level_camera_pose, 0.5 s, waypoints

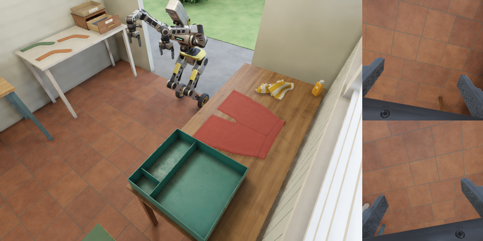R -468 923 1810, 0 100 0, 80 0 -60, 110. L -162 913 1557, 0 100 0, 80 0 -60, 110. Base. Camera 1180, -4 74 67, 100 5 0
R383731702500600500580500440110 L459728639500600500580500440110 B500500500

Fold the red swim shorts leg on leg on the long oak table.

B598500501
